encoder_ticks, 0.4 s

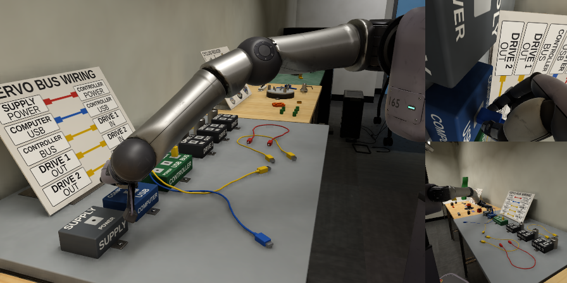R joints 90 -3 32 40 83 84 -115, 604 -187 877, -38 -66 -65, 85 -53 4, 2, tips 8 31 103, 13 53 106, 6 38 52, -8 37 47. Torso joints 791. Base. Camera 560 538 1209, -18 -93 -31, -98 19 0
3072,2012,2411,2507,2990,3008,734,2,8,31,103,13,53,106,6,38,52,-8,37,47,791,0,0,2048

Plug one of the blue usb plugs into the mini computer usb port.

3100,2031,2419,2554,2996,2993,709,0,17,61,87,21,17,85,6,38,52,-8,37,46,791,0,0,2048
